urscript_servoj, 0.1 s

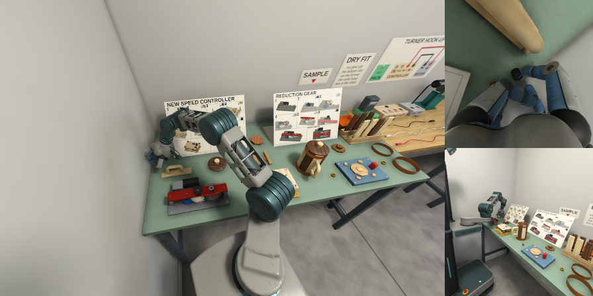R joints 35 -58 50 70 -28 41 -33, 647 242 32, 9 43 -90, 18 88 44, 0, tips 0 29 121, 28 0 157, 0 30 158, -28 0 157. Torso joints 575. Base. Camera 15 134 699, 65 -26 -71, -37 -93 0
servoj([0.6082, -1.0193, 0.8797, 1.2190, -0.4918, 0.7096, -0.5680])
rq_move(255)
set_thumb([0.000, 0.029, 0.121])
set_index([0.028, 0.000, 0.157])
set_middle([0.000, 0.030, 0.158])
set_ring([-0.028, 0.000, 0.157])
set_torso([0.575])
set_base([0.000, 0.000, 0.0000])

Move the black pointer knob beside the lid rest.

servoj([0.6142, -1.0272, 0.8971, 1.2288, -0.4785, 0.6833, -0.5848])
rq_move(254)
set_ring([-0.027, 0.000, 0.157])
set_base([0.000, 0.000, -0.0003])
